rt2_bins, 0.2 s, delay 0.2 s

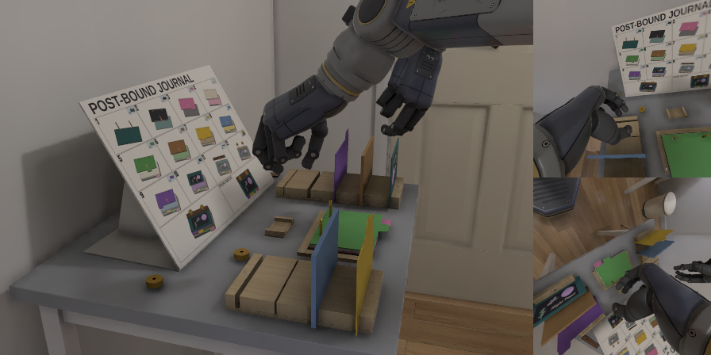R 517 -78 199, 54 -42 -73, -10 83 -55, 26, tips 15 27 125, 24 67 126, 6 68 125, -10 40 66, -22 39 60. L 630 161 191, 9 -33 -94, -95 -30 1, 26, tips 15 -27 124, 24 -68 125, 6 -67 125, -10 -40 66, -22 -39 60. Base. Camera 445 814 414, 30 -89 -34, -95 -31 -3

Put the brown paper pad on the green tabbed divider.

0 134 114 131 146 131 91 186 128 128 128 128 128 128 128 128 128 128 128 128 128 128 128 128 128 128 128 128 128 187 128 128 128 128 128 128 128 128 128 128 128 128 128 128 128 128 128 128
